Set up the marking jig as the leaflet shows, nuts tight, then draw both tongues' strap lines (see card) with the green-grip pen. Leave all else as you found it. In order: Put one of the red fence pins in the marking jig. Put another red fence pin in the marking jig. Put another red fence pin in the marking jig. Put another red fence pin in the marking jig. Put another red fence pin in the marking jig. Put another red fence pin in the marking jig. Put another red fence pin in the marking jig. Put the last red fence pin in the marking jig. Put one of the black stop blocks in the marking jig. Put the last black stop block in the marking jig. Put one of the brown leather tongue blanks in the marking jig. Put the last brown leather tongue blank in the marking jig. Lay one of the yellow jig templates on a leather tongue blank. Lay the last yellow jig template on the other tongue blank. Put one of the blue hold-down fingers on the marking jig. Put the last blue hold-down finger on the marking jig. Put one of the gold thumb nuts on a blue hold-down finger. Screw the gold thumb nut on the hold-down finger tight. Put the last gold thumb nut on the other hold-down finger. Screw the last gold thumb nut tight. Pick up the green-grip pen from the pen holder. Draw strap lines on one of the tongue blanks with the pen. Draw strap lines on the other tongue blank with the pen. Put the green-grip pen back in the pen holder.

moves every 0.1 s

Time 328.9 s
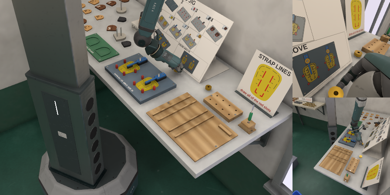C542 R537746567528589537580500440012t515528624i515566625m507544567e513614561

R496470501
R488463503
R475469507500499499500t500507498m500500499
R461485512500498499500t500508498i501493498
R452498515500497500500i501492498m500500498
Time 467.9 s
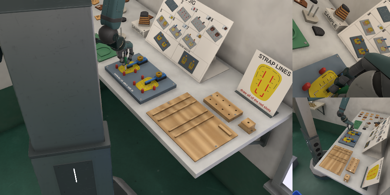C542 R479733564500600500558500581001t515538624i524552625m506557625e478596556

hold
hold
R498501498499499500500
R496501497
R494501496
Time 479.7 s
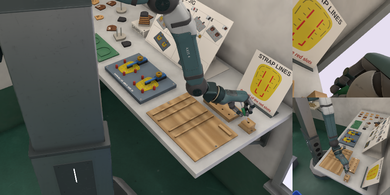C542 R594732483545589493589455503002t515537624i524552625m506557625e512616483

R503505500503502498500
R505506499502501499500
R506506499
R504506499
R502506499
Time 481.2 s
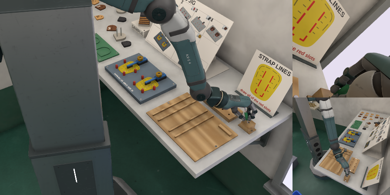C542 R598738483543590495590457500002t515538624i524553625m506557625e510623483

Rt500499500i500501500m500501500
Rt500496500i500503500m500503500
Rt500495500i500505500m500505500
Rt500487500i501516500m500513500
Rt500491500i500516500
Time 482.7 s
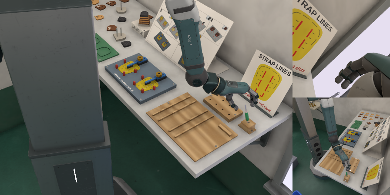C542 R591719484543590496590457499043t515518624i524576625m507576625e514603483

R469470502t500491500i500509500m500509500
R457487502t500495500i500505500m500505500
R453498502t500495500i500505500m500505500
R456501502
R467502501
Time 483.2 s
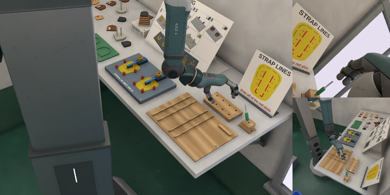C542 R570714485543590496590457499061t515509624i524585626m507585625e514591483

R478502500
R488501500
hold
hold
hold
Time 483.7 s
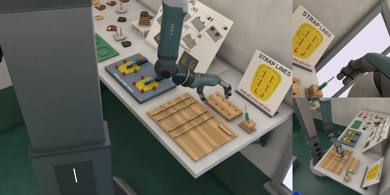C542 R565714485543590496590457499062t515509624i524585625m507585625e514590483

hold
hold
hold
hold
hold
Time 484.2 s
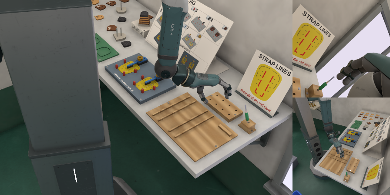C542 R565714485543590496590457499062t515509624i524585625m507585625e514590483

done
